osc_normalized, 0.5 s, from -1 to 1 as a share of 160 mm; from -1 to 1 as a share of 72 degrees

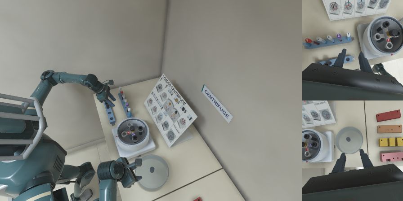R 409 -263 250, 50 0 -87, -1 -100 0, 43. L 500 219 206, 42 -26 -87, -52 -85 1, 39. Base. Camera 300 -518 1050, 37 55 -75, 85 -52 3

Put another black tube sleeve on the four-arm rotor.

[0.000, 0.000, 0.000, 0.000, 0.000, 0.000, 0.22, -0.043, 0.579, -0.364, -0.005, -0.002, 0.229, 0.29, 0.000, 0.000, 0.000]
